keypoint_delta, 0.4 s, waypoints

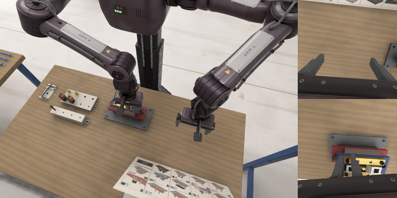R -98 707 352, 0 100 0, -99 0 16, 15. L 159 685 248, 0 100 0, -95 0 31, 110. Base. Camera 857, -2 87 49, 100 3 0

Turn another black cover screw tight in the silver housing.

R505499501482501517517501483 L500500500 B500500500
